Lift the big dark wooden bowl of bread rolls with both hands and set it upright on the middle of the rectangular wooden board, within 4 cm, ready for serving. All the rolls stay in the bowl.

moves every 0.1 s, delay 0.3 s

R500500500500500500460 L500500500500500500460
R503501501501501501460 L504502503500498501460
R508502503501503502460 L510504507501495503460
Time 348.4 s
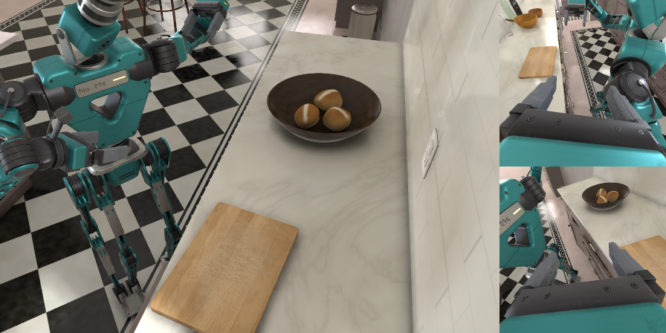C542 R415645430551545573583498444094e332668403 L457624537461550423417518553094e450654615

R515504505502506504465 L518508513501491506460
R522507507503509507500 L525511519502487508500
R528509509504512509500 L532514524503484510500
R532510511505513509500 L538517528503482512500
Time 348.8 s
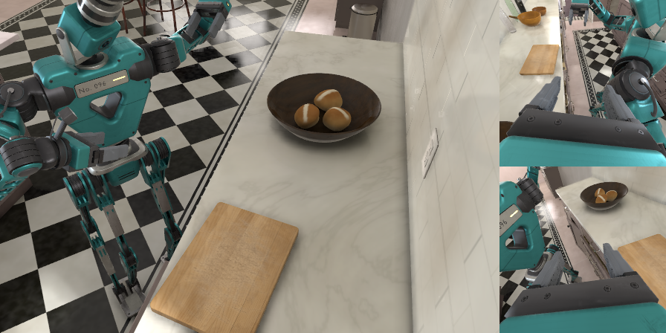C542 R418646431552545572581500441070e332668402 L460626539464549421414515549075e448655616

R533511511505514509500 L540519530503480512500
R534511511505514510500 L541519530503480512500
R534511511505514510500 L541519531503480512500
R534512510505513509500 L541519531503480512500
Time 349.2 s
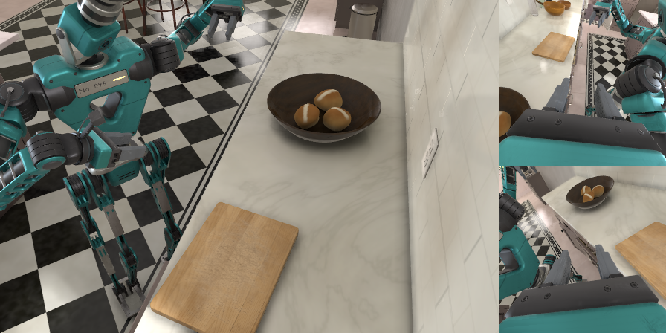C542 R430650435559548566568515428048e338668402 L475632550476547415404499526049e439656618

R533512510505513509500 L541519530503480512500
R533512511505513509500 L542520530503480512500
R533513511505513509500 L542521530503480512500
R532513511505513509500 L542521530503481512500
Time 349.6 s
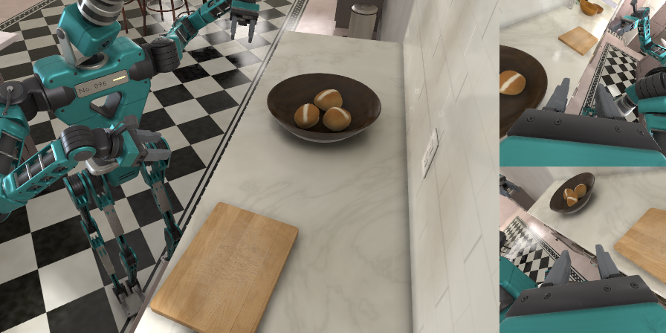C542 R445655440564552557549529418048e347666402 L493641564493548412402480496049e435654618

R532513510504513509500 L542520529503481512500
R532513510504513510500 L542521529504480513500
R532514511505513509500 L542522529504479513500
R531515511505513509500 L542523529503479513500
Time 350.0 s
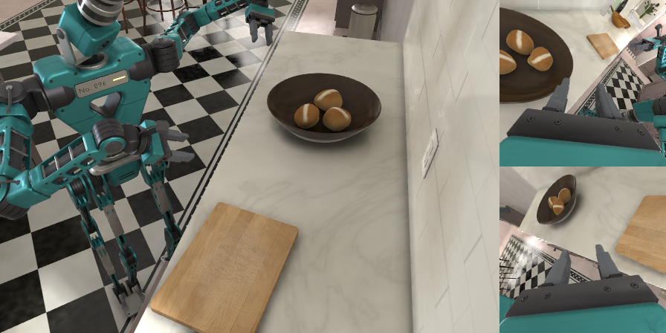C542 R461662446566558547525542413048e361663404 L513651579511552415415461465049e439648619

R531515511505513509500 L542524527503479513500
R531516511505513509500 L543526526504478513500e527493493
R530518510504513509500 L543528524504476514500e527494491
R529519510504514510500 L543530522504475515500e531494489
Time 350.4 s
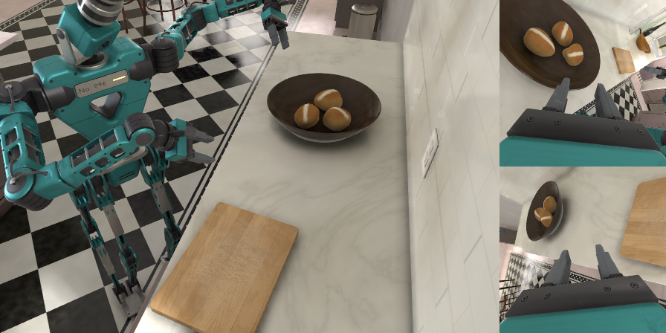C542 R474667450566564540504550413048e371661407 L529660591523559423436449442049e445644618

R526519510505513509500 L539529516504475515500
R522517508504512508500 L533528509503476514500
R515517506503510507500 L523524503503480512500
R511511504503507504500 L515517497502486508500
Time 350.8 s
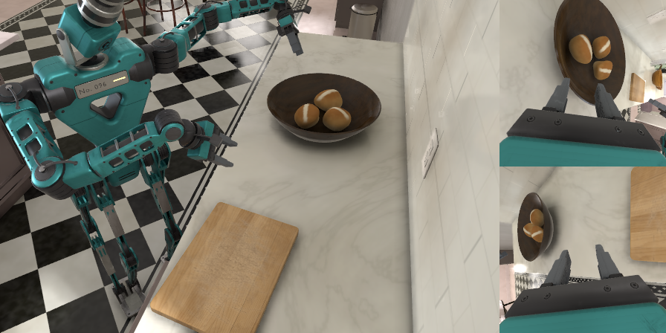C542 R487675455563571531479555419048e384659415 L547672601534570437473443423049e457641614

R506507502502504502500 L508510496501492504500
R502503501 L503503498501496502500
hold
hold
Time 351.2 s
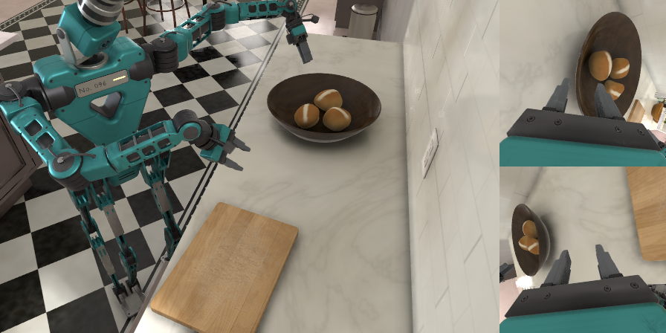C542 R493682457561575527464556425048e391658421 L555682602537577448503444418049e464640610

L501501500
L505508500
L510516498500501500500
L514524491
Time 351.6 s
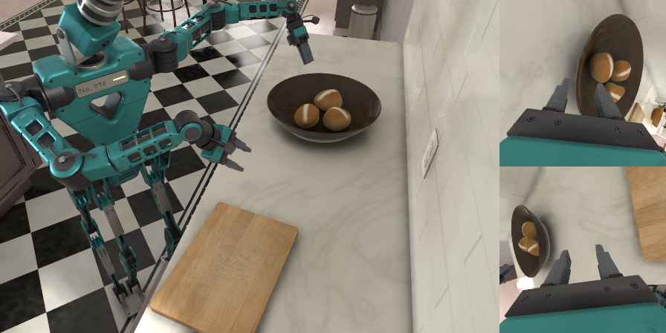C542 R494682457561575527464556426048e392658422 L556682602537578450506444417049e464639610

L515528486
L514527484
L512523486
L508517489
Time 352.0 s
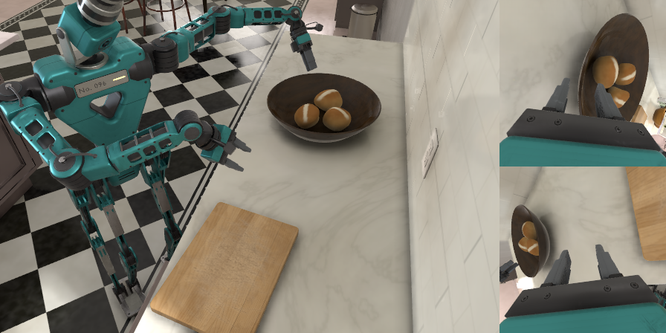C542 R494682457561575527464556426048e392658422 L561690600537578449505444417049e469642607

L505511492
L502506497
L501502499
hold
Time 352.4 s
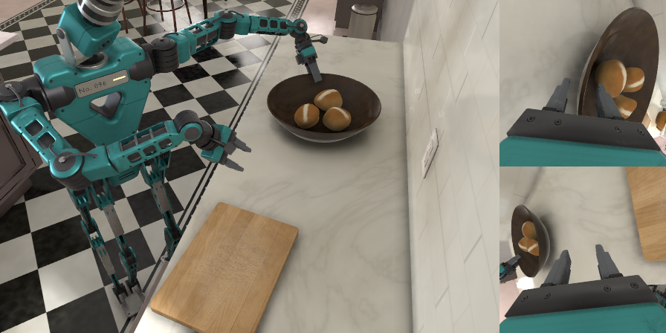C542 R494682457561575527464556426048e392658422 L565700594537578450505444417049e474645604

hold
L500500500500500500460
L500500500500500500460
L500500500500500500460
L500500500500500500460
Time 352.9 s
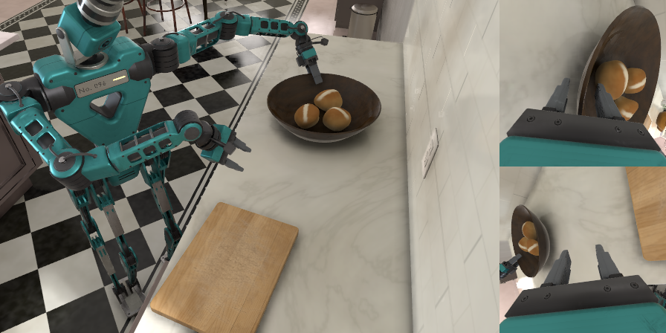C542 R494682457561575527464556426048e392658422 L566700593537578450505444417049e475645603

hold
L500500501
hold
hold
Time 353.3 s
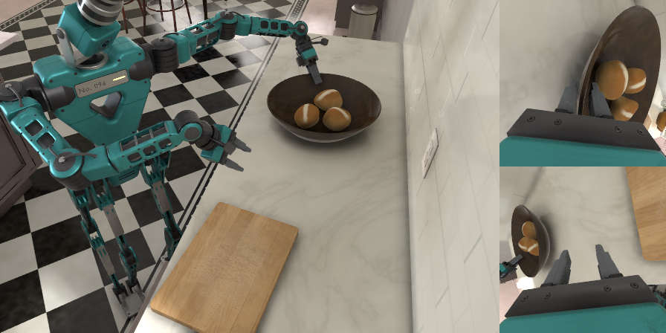C542 R494682457561575527464556426048e392658422 L566700593537578449505444417022e475645603

L499501502
L496501496498502499500
L491501487498504499500
L485501473498508500500e488501510
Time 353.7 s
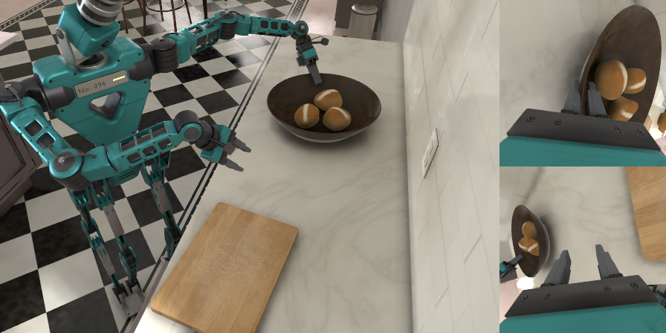C542 R493682457561575527464556426048e392658422 L566700593537579451505445416015e475645603

L481501461497512500500e488503508
L479501454497514500500
L477501451497514500500
L476501450497514500500
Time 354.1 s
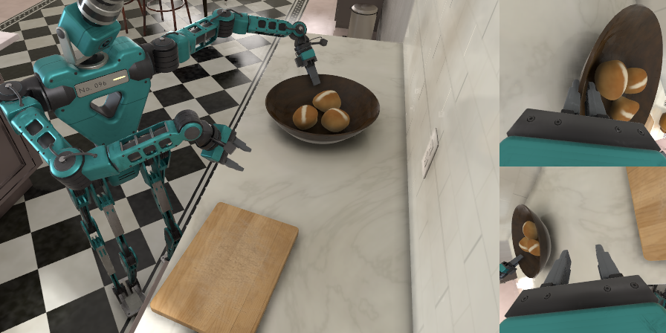C542 R494682457561575527464556426048e392658422 L563700589536579451504446416015e471644606

L476501450497514500500
L476501451497514500500
L476501451497513500500e501504500
L477501453497512500500
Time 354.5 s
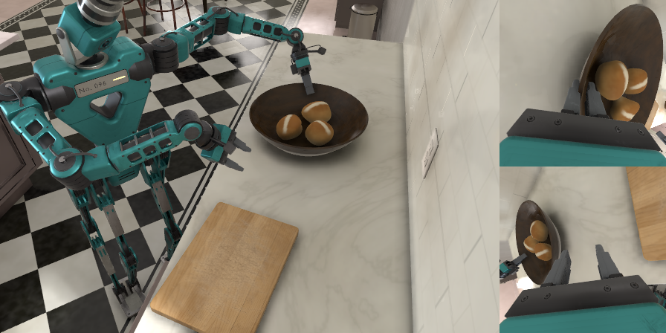C542 R494682457561575527464556426048e392658422 L555700571528579446490446416015e468642608

L480501458497511501500
L484501467497509501500
L487501475497507501500
L491501484
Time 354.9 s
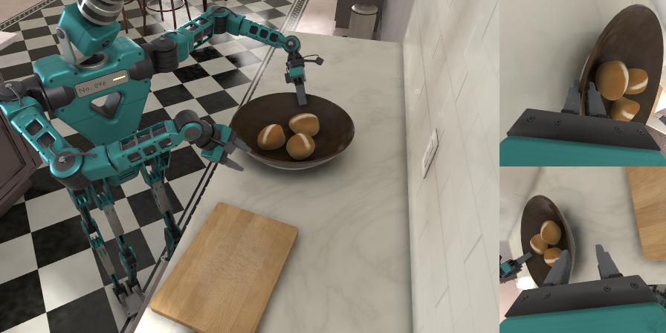C542 R494682457561575527464556426048e392658422 L546700553520580443478447418015e467642608

hold
hold
hold
R502507506
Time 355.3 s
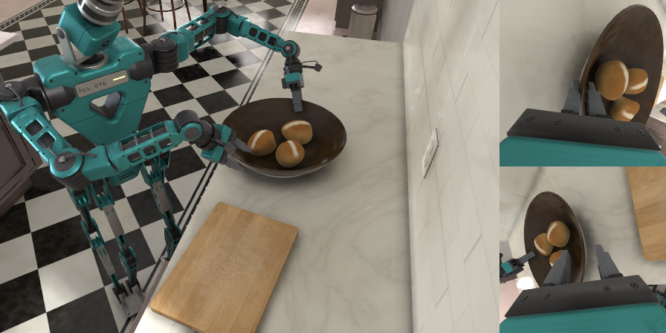C542 R494682457561575527464556426048e392658422 L542700544515580441472447420015e469641607

R506516512
R513524514
R519529512
R520528511
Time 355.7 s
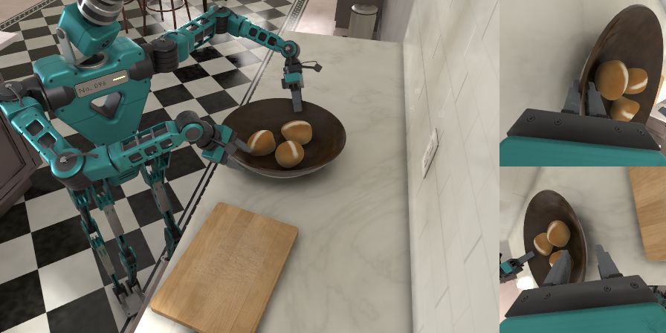C542 R494684459561575527464556426048e392658422 L542700544515580441472446420015e469641607

R518524509
R514517506
R509511503
R504506501
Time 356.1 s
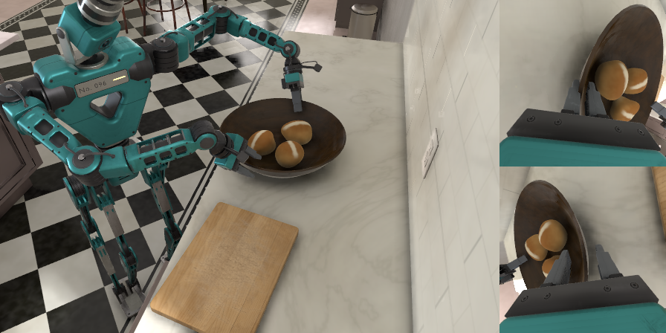C542 R503697465560575527464556426048e399663432 L542700544515580441472447420015e469641607

hold
hold
hold
hold
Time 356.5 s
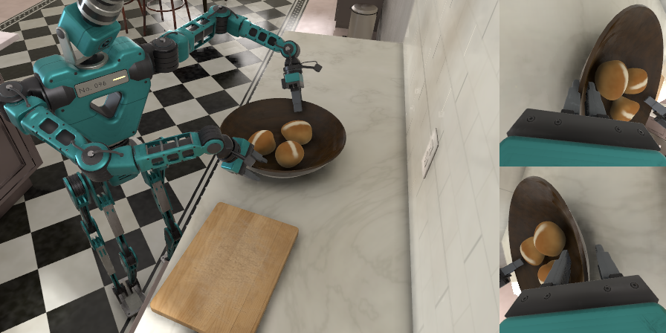C542 R506700466561575527464556426048e400664435 L542700544515580441472447420015e469641607

hold
R501499499
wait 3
R500500500500500501460
R500500500500500501460
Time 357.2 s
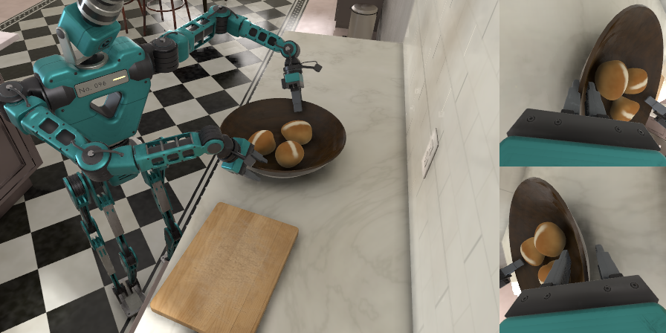C542 R506700466561575527464556426048e401664435 L542700544515580441472446420015e469641607

R500500500500500500460
R499500499500500500462
hold
hold
hold
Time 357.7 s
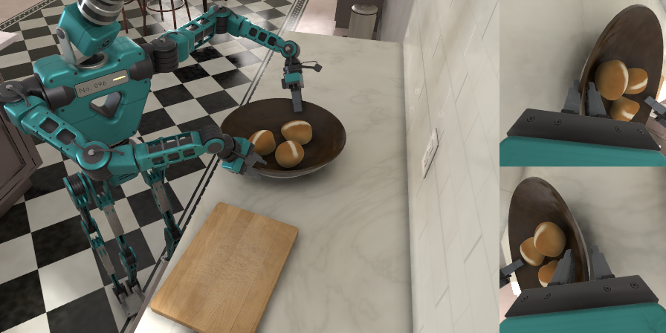C542 R506700466560575527463556426029e401664435 L542700544515580441472446420015e469641607

hold
R501496499 L497497495
R501489499 L497490495
R500476497 L496477493
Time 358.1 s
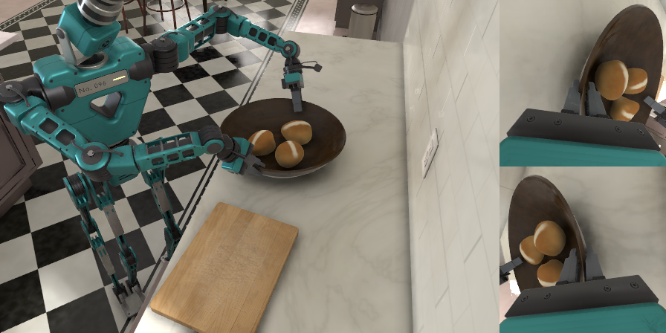C542 R506700466560575527466555424016e401664435 L542700544515579441472446420015e469641607

R499462494 L495462490496502499500
R497458490 L493458486
R496465487 L492464482e497502502
R498476488 L494475484
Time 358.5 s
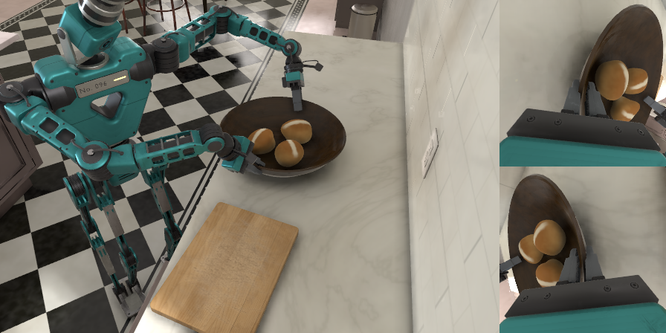C542 R505696465559576528466554423016e401662434 L542697543513580442473446420015e469640607

L496485491
R501493500
hold
hold
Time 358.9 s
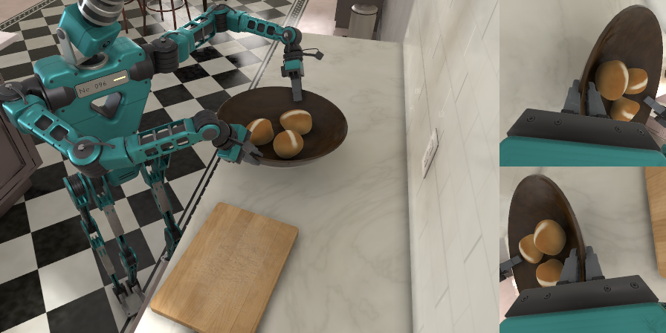C542 R503684460559576528466554423015e400656431 L540684538513580442473446420015e469640607

R499495494502506499500 L496494489496503498500
R494495486 L494494480
R489495476503507500500 L492494469496504498500
R486495469503508500500 L490493461496505499500
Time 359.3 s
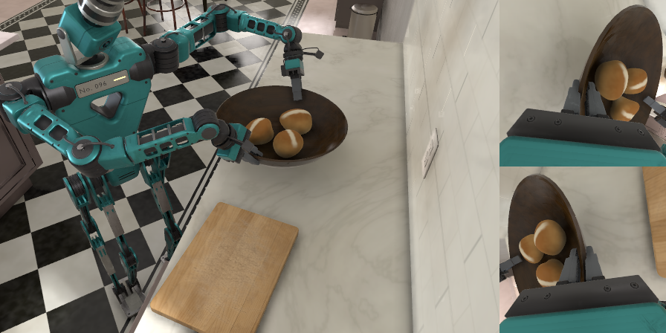C542 R503683460559576528466554423015e399655430 L540684537513580442473446420015e469640607

R483495463502509500500 L489494453496506498500
R480495458502510499500 L488494448496507498500
R479495456503510499500 L487493445496507498500
R479495456503510500500 L486493445496507499500
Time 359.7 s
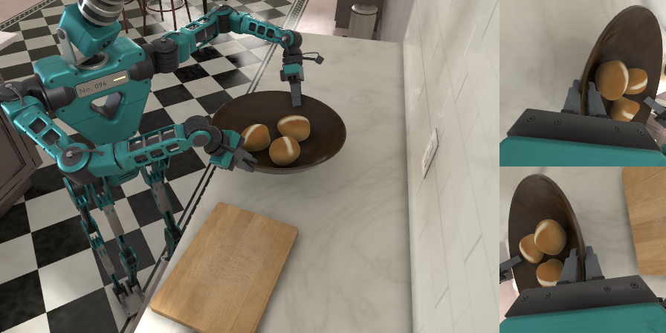C542 R498683450560576526464554424015e394657424 L538684526511580441470446421015e473640604

R479494456502510500500 L486494446496507499500
R480494456502510499500 L486494446495507499500
R480494456502510499500 L486493445495507499500
R480494457502510499500 L486493445496507499500
